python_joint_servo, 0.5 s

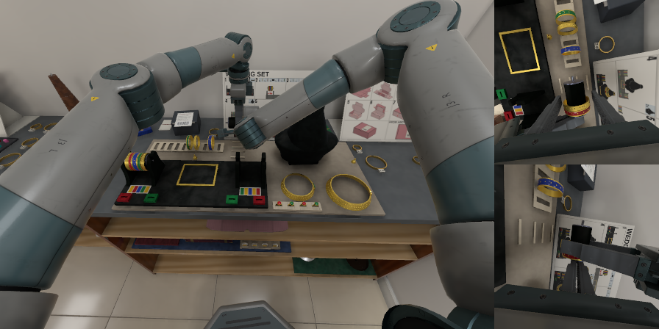R joints 111 16 -127 114 -146 78 35, 741 -90 149, 87 -12 -47, 47 -6 88, 4. L joints 97 -4 -94 43 -83 92 -50, 751 -48 143, 0 0 -100, 99 -13 0, 75. Torso joints 673. Base. Head -6 46. Camera 137 -10 549, 69 -7 -72, -11 -99 0
right.servo_j([1.931, 0.283, -2.223, 1.985, -2.547, 1.370, 0.605])
right.gripper.move(0.004)
left.servo_j([1.693, -0.070, -1.634, 0.755, -1.443, 1.607, -0.878])
left.gripper.move(0.075)
torso.move(0.673)
base.move(0.000, 0.000, 0.000)
head.move(-0.108, 0.799)

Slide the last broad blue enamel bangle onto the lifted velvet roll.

right.gripper.move(0.000)
left.servo_j([1.652, 0.038, -1.652, 0.866, -1.466, 1.560, -0.877])
